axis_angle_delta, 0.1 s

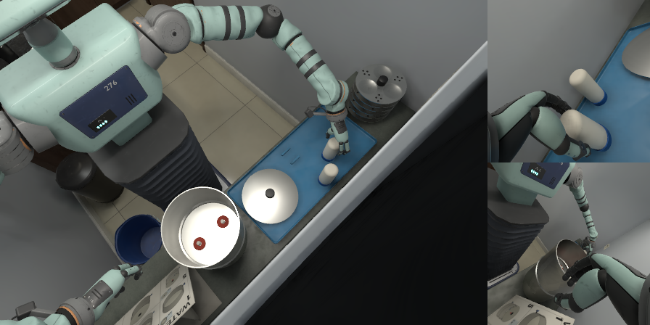R 429 -218 379, 0 0 -100, -17 99 0, 24, tips 13 21 104, 18 58 105, 3 58 106. L 492 476 107, 0 0 -100, -97 25 0, 60, tips 13 -3 105, 17 -76 106, 4 -76 105. Base. Camera 611 15 989, -31 20 -93, 68 73 -7

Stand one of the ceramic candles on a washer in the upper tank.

right position: 0.0 0.0 0.0; gripper: 2.4; thumb: 0.1 0.0 0.0; index: 0.0 0.0 0.0; middle: 0.0 0.0 0.0
left position: 0.0 0.0 -0.3; rotation: 0.72 -0.60 0.35 0.1; gripper: 6.0; thumb: 0.0 0.0 0.0; index: 0.0 0.0 0.0; middle: 0.0 0.1 0.0
base: 0.0 0.0 0.0
